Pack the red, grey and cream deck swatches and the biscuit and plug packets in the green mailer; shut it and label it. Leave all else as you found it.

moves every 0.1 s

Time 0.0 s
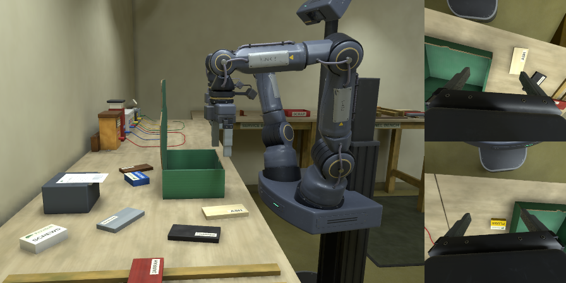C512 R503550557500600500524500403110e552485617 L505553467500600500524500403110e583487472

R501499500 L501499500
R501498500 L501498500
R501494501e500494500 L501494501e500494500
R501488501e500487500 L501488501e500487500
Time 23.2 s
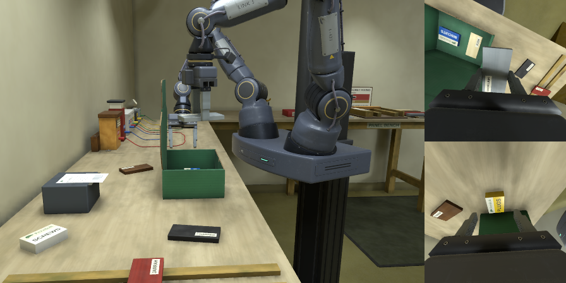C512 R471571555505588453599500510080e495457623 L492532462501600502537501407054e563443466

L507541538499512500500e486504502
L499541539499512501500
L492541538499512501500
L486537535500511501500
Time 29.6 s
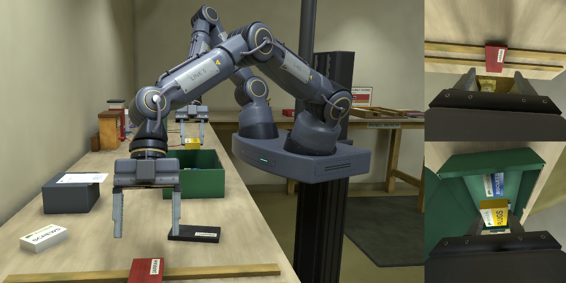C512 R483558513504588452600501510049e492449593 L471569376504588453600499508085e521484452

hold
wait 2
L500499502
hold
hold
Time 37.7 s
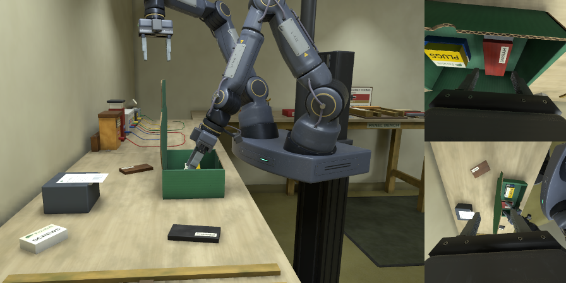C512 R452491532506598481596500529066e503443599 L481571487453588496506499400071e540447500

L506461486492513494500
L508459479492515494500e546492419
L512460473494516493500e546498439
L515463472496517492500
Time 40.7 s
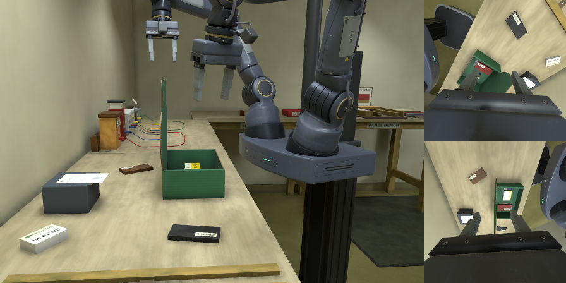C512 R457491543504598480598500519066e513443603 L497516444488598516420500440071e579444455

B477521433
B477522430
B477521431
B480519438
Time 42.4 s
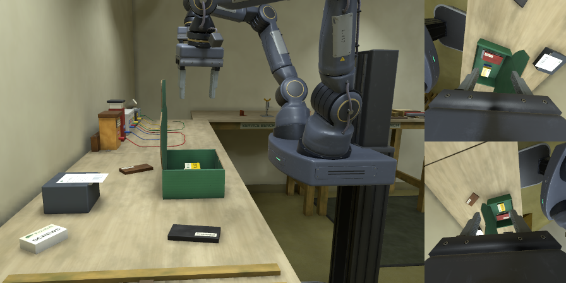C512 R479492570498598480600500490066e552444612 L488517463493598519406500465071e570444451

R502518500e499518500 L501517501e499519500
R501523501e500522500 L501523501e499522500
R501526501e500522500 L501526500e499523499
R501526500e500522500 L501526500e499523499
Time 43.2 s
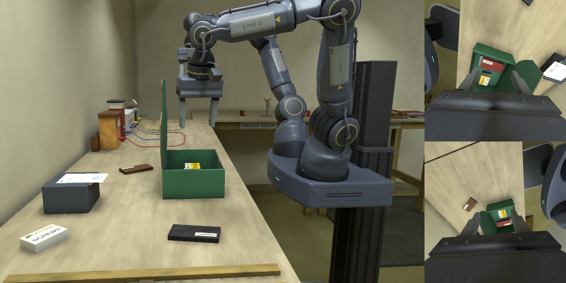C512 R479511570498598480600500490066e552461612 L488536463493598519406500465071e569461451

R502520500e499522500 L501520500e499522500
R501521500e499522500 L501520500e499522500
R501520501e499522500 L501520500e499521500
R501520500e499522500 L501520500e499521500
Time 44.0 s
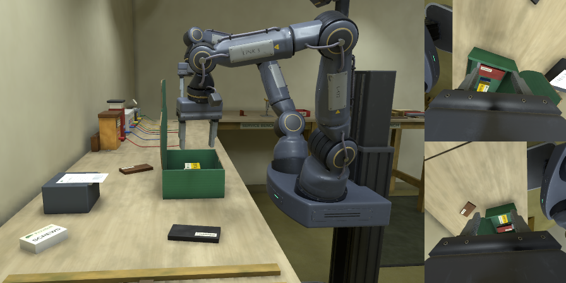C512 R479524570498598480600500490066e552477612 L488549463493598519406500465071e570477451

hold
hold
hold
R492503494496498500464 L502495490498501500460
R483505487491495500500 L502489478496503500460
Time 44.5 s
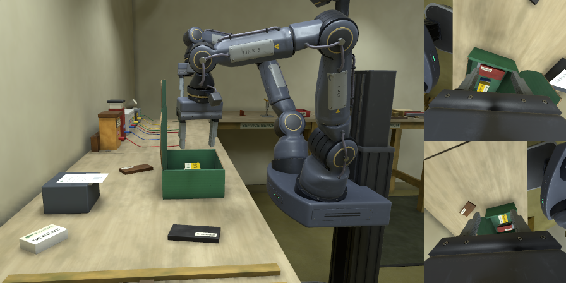C512 R478524569498598478600500491066e551477612 L489548462493598518406500466071e570477451

R473508482486493499500 L497484468495504500460
R468508479484493500500 L491482464494505499468
R466508476483493501500 L482479464492505499500
R468507476483493501500 L474477471491506500500
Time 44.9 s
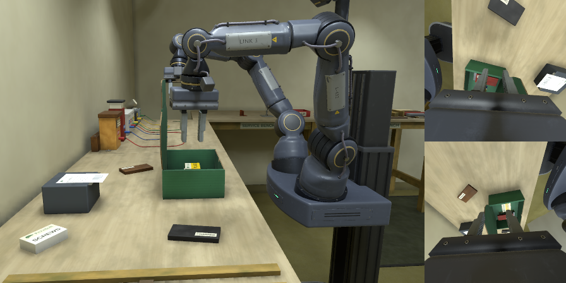C512 R465528560502591458600498502039e537483611 L485541448495599509404498472031e566479449

R473507477484493501500 L468474485490507500500
R480506480488495501500 L466474501490508499500
R490503488493497501500 L470476516490508498500
L476479526492507497500
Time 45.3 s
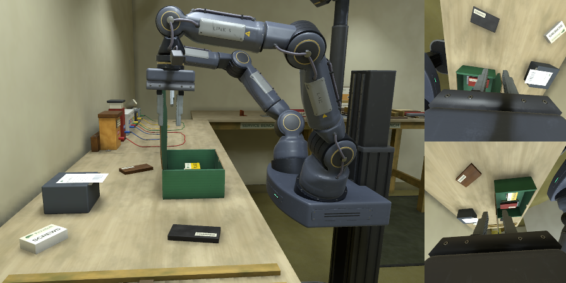C512 R456531552506582443600499510030e527491610 L471531446497600496401497483031e551484452

R502499500 L484483529494506497500
L490488525496504497500
L496493515497502498500
L499498506
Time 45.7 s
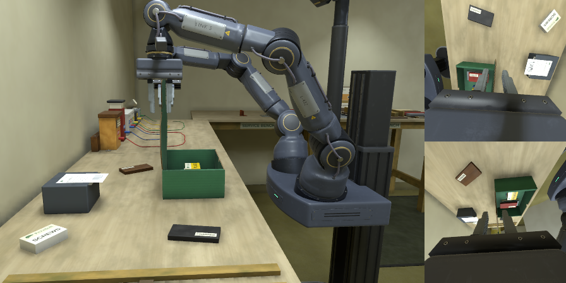C512 R456530552506582443600500510030e527491610 L466526455501599489401500490030e541486459

hold
hold
hold
hold
R502508494 L501510499501501500500
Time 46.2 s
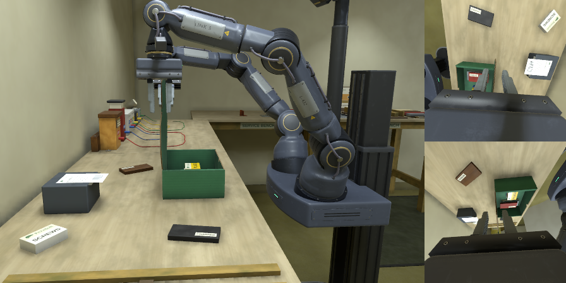C512 R456530552506582443600500510030e527491610 L466526456501599489401500490030e541486459

R503517488 L501520498
R503522484 L502527497
R503521484500501500470 L502526497500500501470
R502517488 L502520497
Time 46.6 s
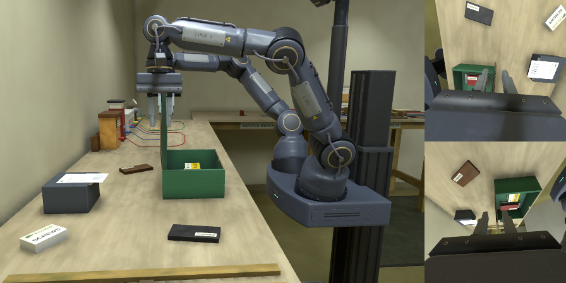C512 R457539546506582443600500510030e526491610 L466536454501599490400500491030e543486456

R502511492 L502513499
R503505497500503501500 L503506500500497500500
R506501500500506501500 L505501500500493500500
R508499501500511502500 L508499501500489501500
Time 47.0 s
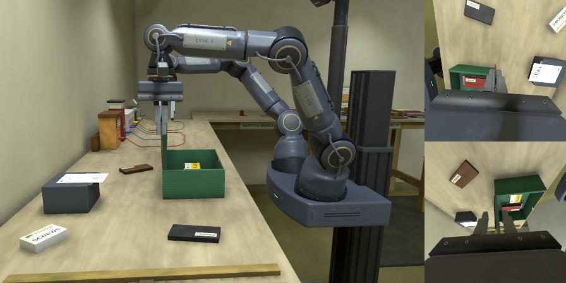C512 R458542544503582443600500505028e528490610 L466539454501599490401500486003e544486456

R510499500500514502500 L510499502500487502500
R512499500499517502500 L512499503500484502500
R512499499499518502500 L513499504500482502500
R512499498499519502500 L513500505501481502500
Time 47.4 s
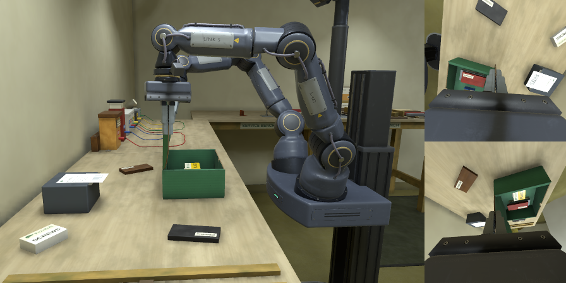C512 R462542544487581443598503482002e539483613 L471539455500600490406497465002e549483456

R513500497499519502500 L513500505501480502500
R513500497499519502500 L512500506501481501500
R512500496499519501500 L511500506501481501500
R512500495499519501500 L511500507501480502500
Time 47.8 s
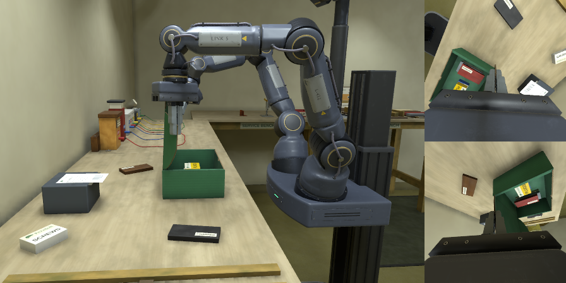C512 R466542543472580447591505459002e550477612 L475540457500600491418495443002e554480456

R512500495499519502500 L511500508501480502500
R512500494499519502500 L511500509501481502500
R511501493499518502500 L510501508501481502500
R510501493498518502500 L509501509501481502500
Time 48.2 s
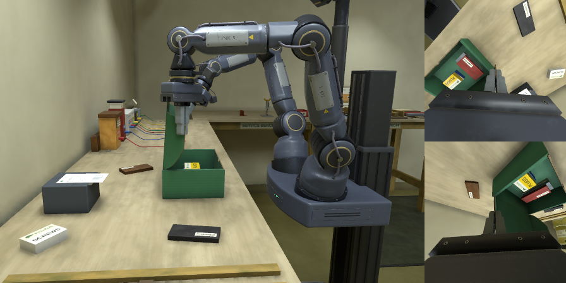C512 R471543540454578457574506433002e559474609 L479540460500600493440494420002e558478457

R509501492498519501500 L508501510502481502500
R509501491498519501500 L508500510502481502500
R508501491498519502500 L507501510502481502500
R508501491498519502500 L506501511502481502500
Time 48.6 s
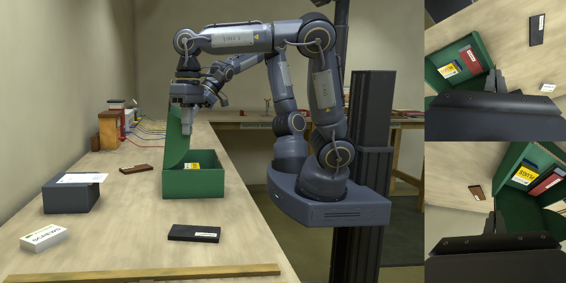C512 R475543537442575469552505415002e562472606 L482541465498600495464495407002e561477458

R507501491498519501500 L506501511502481502500
R507502490498518502500 L506501511502481503500
R508503491497518503500 L506502511502482504500
R509505492497517506500 L508504511503483507500
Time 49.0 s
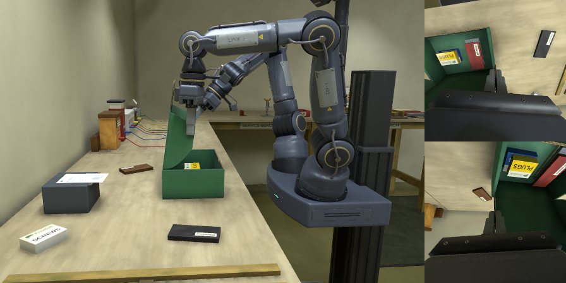C512 R477544533434573481531503405002e562471599 L484542468496600497488497401002e564475459

R510508493497516509500 L510507510502485511500
R512511495497512513500 L513510507501489514500
R514513498497508516500 L514513505501493517522
R513515500498504517500 L514515503500496518500
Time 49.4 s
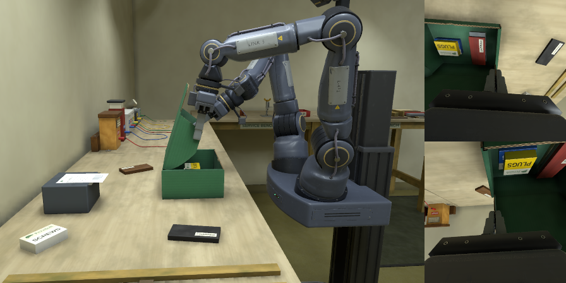C512 R481548531421560491511501401002e561470592 L488545472480598497507499400003e577473457

R511516501498502517500 L513515502499499518500
R509515501499501514500 L511514502499500515500
R508513501499500511500 L510511502499500513500
R507513501500500506500 L511501502
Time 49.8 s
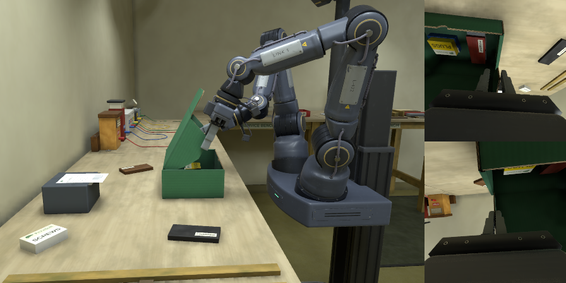C512 R485552531407537492509500400003e558470582 L493552473455589495510499400025e590473456

L514489502500501503500
R500503501500500499500 L519477503499504500500
L523471503496507498500
L521468504494511497500
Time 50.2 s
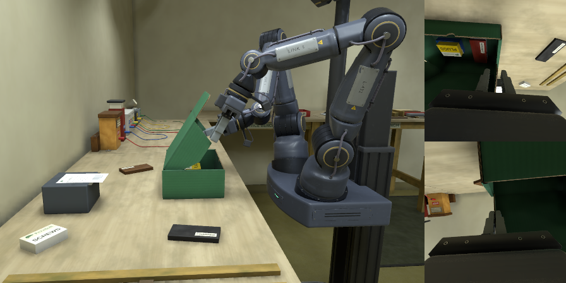C512 R486554531406534491509500400002e557471579 L500545474453588495504497400025e601474455

L518468504493515497500
L515469504492517496500
L513470505492517496500
L509471506492517496500
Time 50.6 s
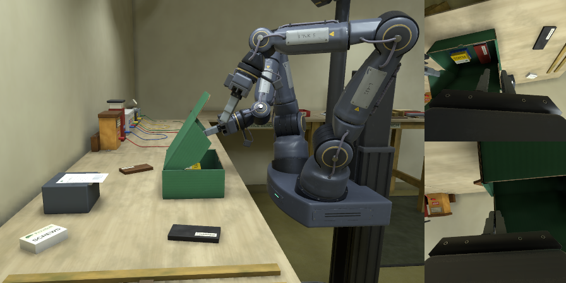C512 R486554531406534491509500400002e557471579 L507532475457590496481487403025e607476454

L506472507492517496500
L501473508492518496500
L497472509492518497500
L494473509493518497500
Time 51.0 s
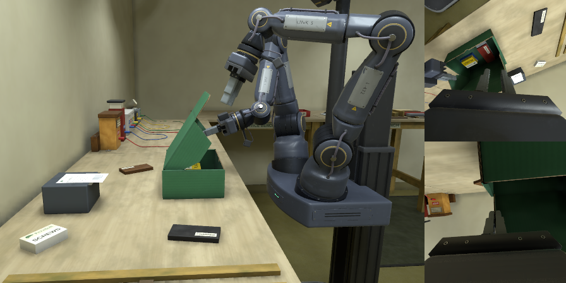C512 R486554531406534491509500400002e557471579 L508520478460592496456478413025e604475453

L493475510493517497500
L490478510493517497500
L485481511493518497500
L480486513493518496500
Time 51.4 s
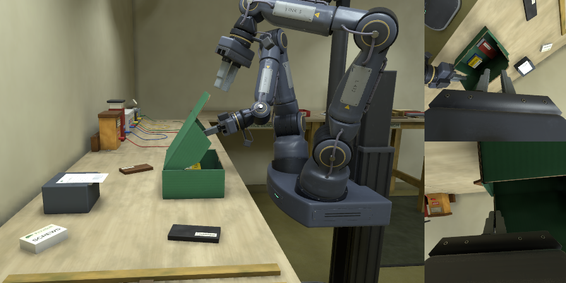C512 R486554531406534491509500400002e557471579 L503511482464593497435472429025e595473455

L476491514494518496540
L473494514494518497500
L472497513494518498500
L474500514494518497500
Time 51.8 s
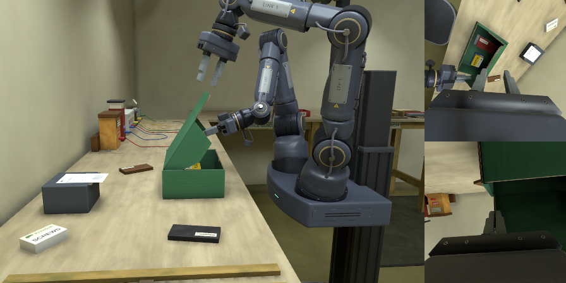C512 R486554531406534491509500400002e557471579 L492508488468595497417471452044e580472459

L476503514494518497500
L480507514495518497500
L483511513495518497500
L487513512496517498500
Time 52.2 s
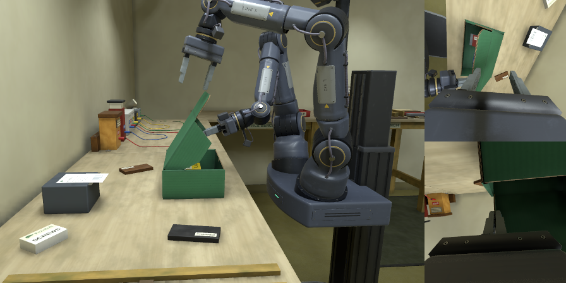C512 R486554531406534491509500400002e557471579 L483511493473596498406473477065e568473463

L489512510496514498500
L494507506498508499500
hold
R500502500
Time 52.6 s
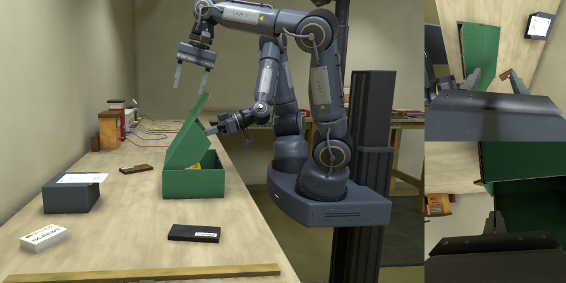C512 R486554531406534491510500400002e557471579 L480514496474597498404474491065e564474465

L502499501
L502501501
L505506501500501500500
L508512500499502500500
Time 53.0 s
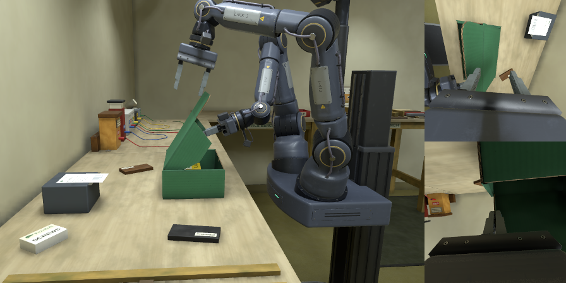C512 R486554531406534491509500400002e557471579 L480516496474597498404474491065e565473464

L511516500499502500500
L512518501500501499500
L512521501500500497500
L511525501500500497500
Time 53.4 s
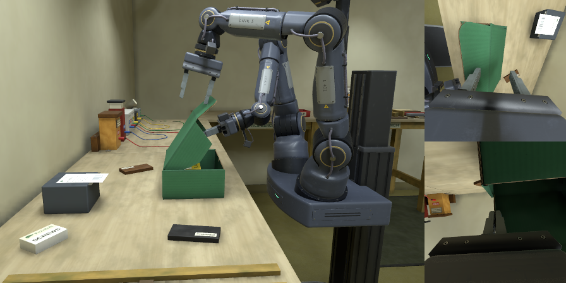C512 R486555531407534491509500400002e557471578 L485522496476597498403476493064e569473463

L509529501500500498500
L508530500500500498495
L503529500500500498500
L497526500500500498485
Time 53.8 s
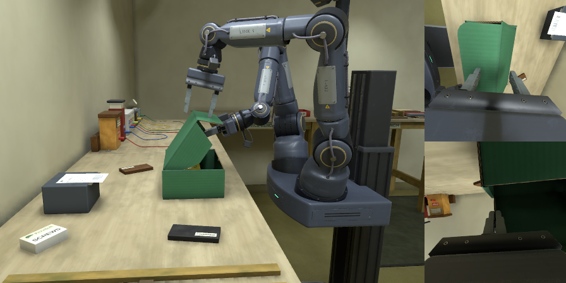C512 R486555531407535491510500400002e557471579 L487533496479598499402479493064e569473462

L493522500
L490520499500500500474
L490515499
L491514499500500502500
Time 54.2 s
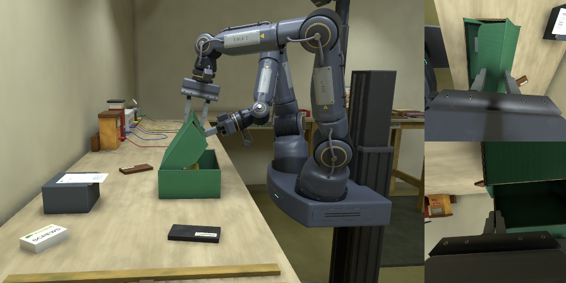C512 R486555531407536492509501400002e557471578 L484539496480598499402480493039e565474462

L492512500500500503497
R502498500499499500520 L494509500500499503500
L497506500500499502500
hold
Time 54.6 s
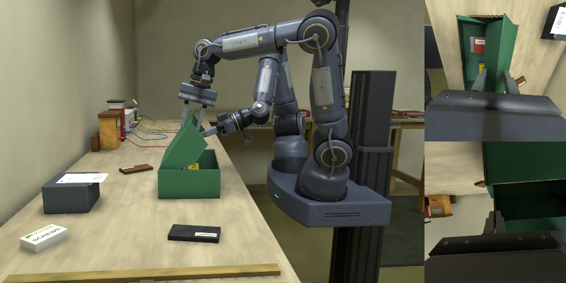C512 R486555531407536492509501400004e557471579 L481543496477597499403477493036e564474463

hold
hold
hold
R503499501
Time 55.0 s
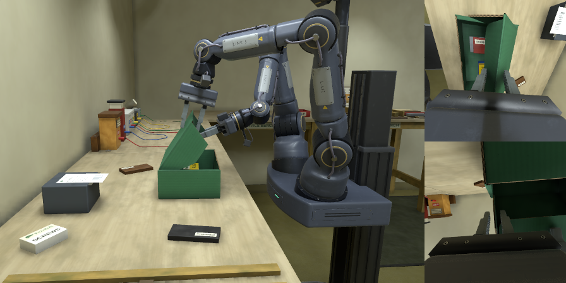C512 R486555531407536491509500400022e557471579 L481543496476597499403476493036e565474463

R515495502
R528490503
R531488506 L503504500499500503500
R525490512 L506506500499500507500
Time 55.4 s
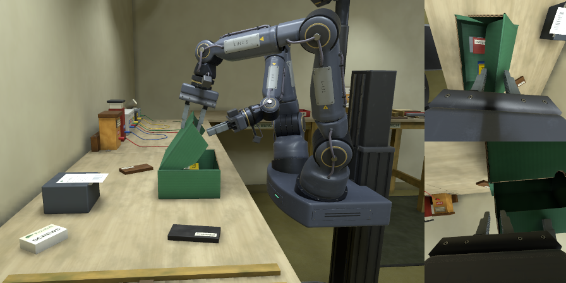C512 R496551533407536491510500400022e562469584 L482543496473596498404473493037e565474462

R513494526 L508510500499500511500
R504498539 L510512500499499514500
R496501544 L512514500499499516500
R492502539 L512516500499500516500
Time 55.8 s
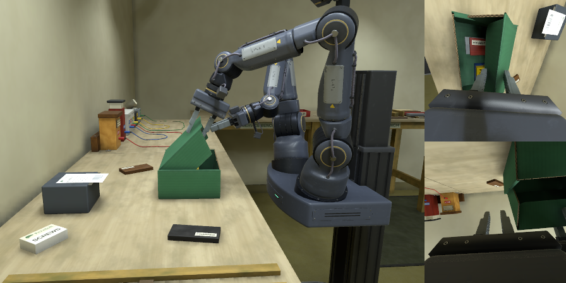C512 R497551546407536491510500400022e568469599 L485548496457590497410457493037e575472460

R494501523 L511517500499500516500
R498500508 L510517500499500517500
L509517499499500516500
L508516500499500515500
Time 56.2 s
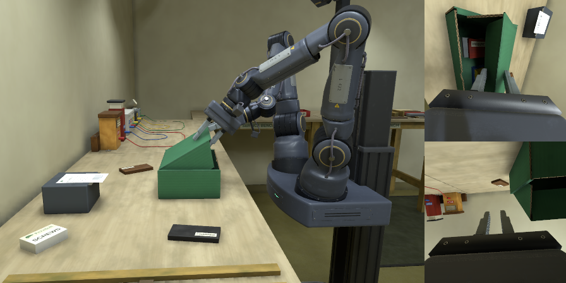C512 R495551552407536491510500400022e570470604 L489555497435576495425434495037e582472459

R501500500 L506513500499499512500
L505510500500500509500
L503505500500500504500
hold
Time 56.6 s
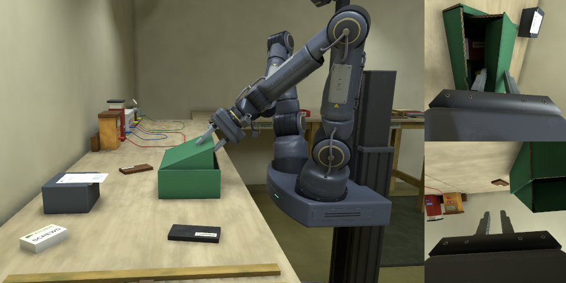C512 R495551552407536491509500400022e570470603 L491559497427568495432427495037e582472459

hold
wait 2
R500499500
hold
R500499501
